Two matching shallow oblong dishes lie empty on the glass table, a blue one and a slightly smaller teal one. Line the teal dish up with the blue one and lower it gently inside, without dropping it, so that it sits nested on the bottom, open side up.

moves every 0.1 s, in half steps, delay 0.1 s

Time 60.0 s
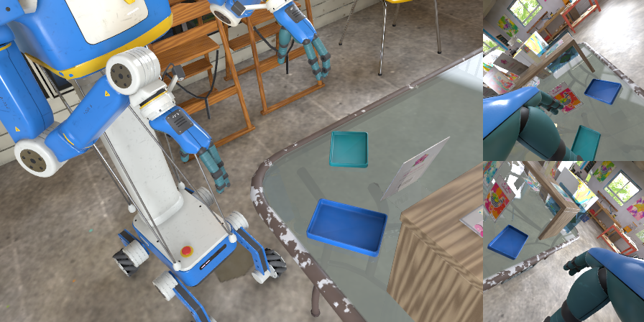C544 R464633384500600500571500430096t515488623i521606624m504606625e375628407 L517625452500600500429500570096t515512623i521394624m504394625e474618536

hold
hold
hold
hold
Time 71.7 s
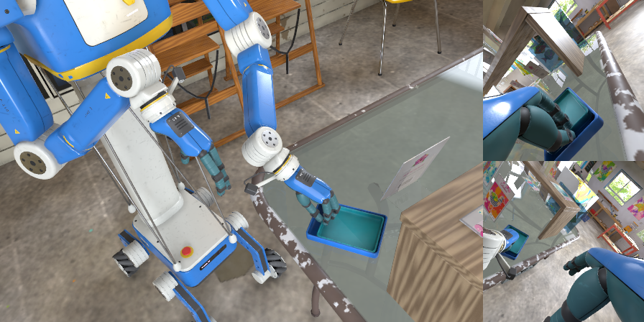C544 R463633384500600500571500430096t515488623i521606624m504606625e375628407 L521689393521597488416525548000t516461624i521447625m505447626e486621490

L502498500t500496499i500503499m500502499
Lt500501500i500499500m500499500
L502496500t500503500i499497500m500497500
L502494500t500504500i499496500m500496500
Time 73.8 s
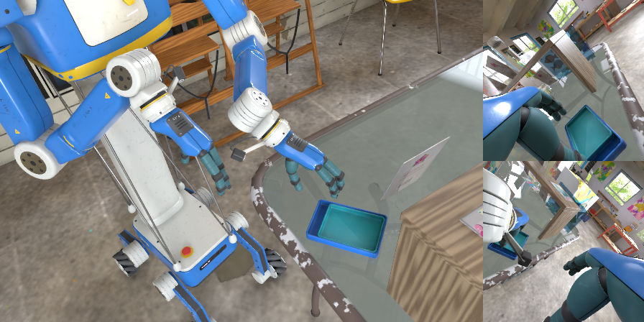C544 R463633384500600500571500430096t515488623i521606624m504606625e375628407 L517663395521597488416524548072t515497625i521410626m504410625e483623497

hold
hold
hold
hold
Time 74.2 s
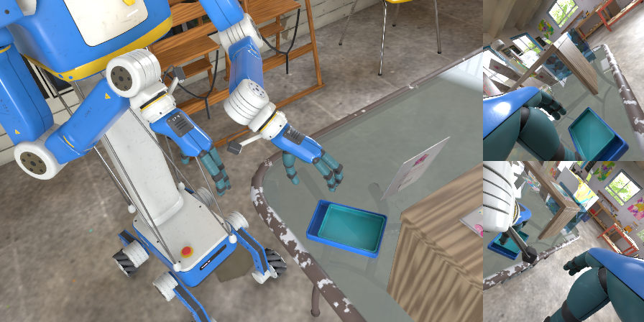C544 R463633384500600500571500430096t515488623i521606624m504606625e375628407 L517659395521597489416524548073t515498625i521410626m504409625e481624497

hold
hold
hold
hold
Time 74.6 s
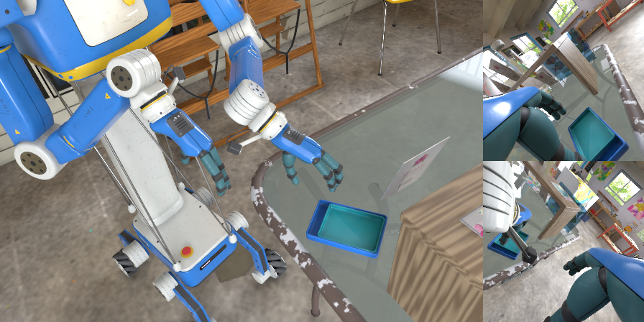C544 R463633384500600500571500430096t515488623i521606624m504606625e375628407 L517659395521597489416524548073t515498625i521410626m504409625e481624497

hold
hold
hold
hold
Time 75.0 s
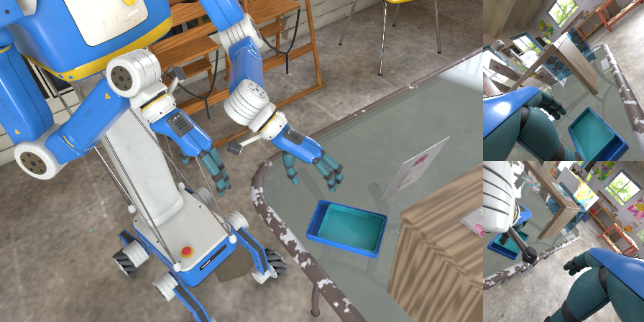C544 R463633384500600500571500430096t515488623i521606624m504606625e375628407 L517659395521597489416524548073t515498625i521410626m504409625e481624497

done
